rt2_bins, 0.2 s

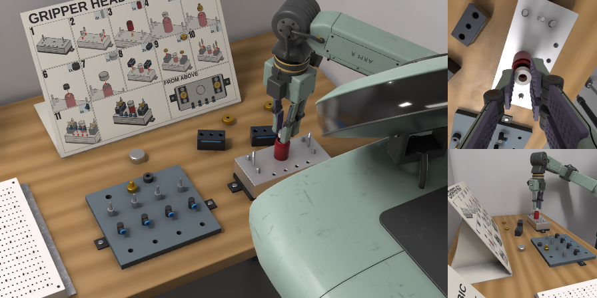R 620 -146 122, 0 0 -100, -94 -33 0, 18. Base. Camera -271 483 1070, 64 -36 -68, -47 -88 3

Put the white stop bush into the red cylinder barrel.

0 128 128 125 128 128 128 254 128 128 128
